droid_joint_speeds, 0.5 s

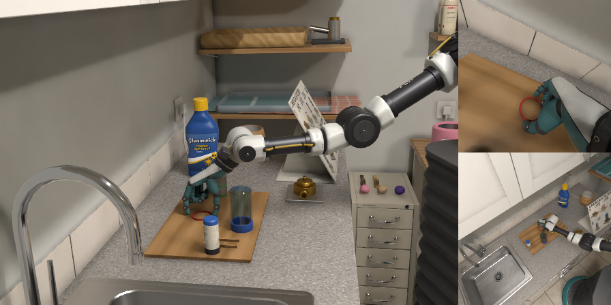R joints 53 3 35 -2 -49 29, 715 -256 26, 11 24 -97, 91 -42 0, 42, tips 14 7 124, 15 85 125, 6 44 74, -10 40 66, -21 39 59. Torso joints 440. Base. Camera 848 1057 603, -16 -94 -30, -98 18 -4

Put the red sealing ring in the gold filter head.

[0.00, 0.00, 0.00, 0.00, 0.00, 0.00, 0.75, 0.001, 0.008, 0.000, 0.000, -0.014, 0.000, 0.000, 0.000, 0.000, 0.000, 0.000, 0.002, 0.000, 0.000, 0.000, 0.000, 0.000, 0.000, 0.000]
